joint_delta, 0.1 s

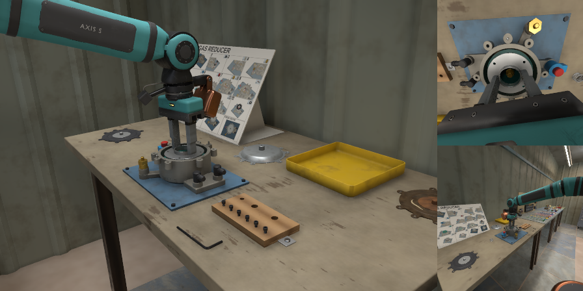R joints 8 7 101 0 72 -11, 699 -96 79, 0 0 -100, -4 100 0, 48. Base. Camera 194 -791 383, 62 70 -34, 74 -68 -5

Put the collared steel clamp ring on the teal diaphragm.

R502503503503499497495 B500500500
